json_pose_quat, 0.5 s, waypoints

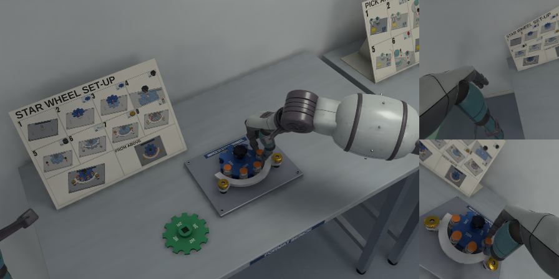R 715 -545 64, -2 0 -100, 97 -26 -2, 8, tips 22 37 153, 24 75 155, 9 56 79. L 778 144 314, 0 1 -100, -100 -1 0, 119, tips 22 14 152, 30 -130 154, 6 -130 154. Camera 267 107 946, 49 -49 -72, -75 -66 -6
{"right": {"position": [0.715, -0.545, 0.064], "rotation": [0.006, -0.793, -0.609, 0.005], "gripper": 0.008, "thumb": [0.022, 0.037, 0.153], "index": [0.024, 0.075, 0.155], "middle": [0.009, 0.056, 0.079]}, "left": {"position": [0.778, 0.144, 0.314], "rotation": [0.003, -0.710, 0.704, 0.002], "gripper": 0.119, "thumb": [0.022, 0.014, 0.152], "index": [0.030, -0.130, 0.154], "middle": [0.006, -0.130, 0.154]}}

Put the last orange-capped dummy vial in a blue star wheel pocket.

{"right": {"position": [0.713, -0.545, 0.076], "gripper": 0.017, "thumb": [0.022, 0.030, 0.153], "index": [0.023, 0.083, 0.155], "middle": [0.009, 0.056, 0.081]}}
